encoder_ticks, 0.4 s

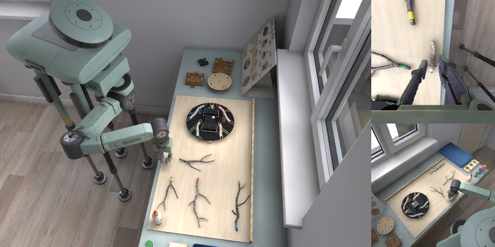R joints 90 99 -82 136 -78 89 116, 534 -115 49, 0 0 -100, -94 -35 0, 26. Torso joints 573. Base. Camera 1064 -716 1338, -34 51 -79, 87 50 -5
3068,3178,1116,3595,1163,3060,3373,26,573,0,0,2048

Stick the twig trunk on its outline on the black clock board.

3062,3158,1082,3603,1125,3050,3383,26,573,0,0,2048
